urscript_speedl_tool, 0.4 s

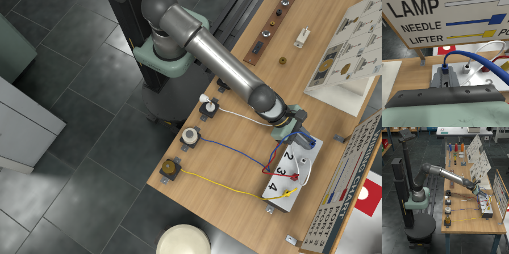R 293 850 245, 69 59 -42, -52 0 -86, 15. Base. Camera 942, -7 94 34, 100 7 0

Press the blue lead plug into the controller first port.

speedl(in_tool([-0.030, -0.001, 0.024, 0.00, 0.00, 0.00]), a=5)
rq_move(255)
set_base([0.000, 0.000, 0.000])
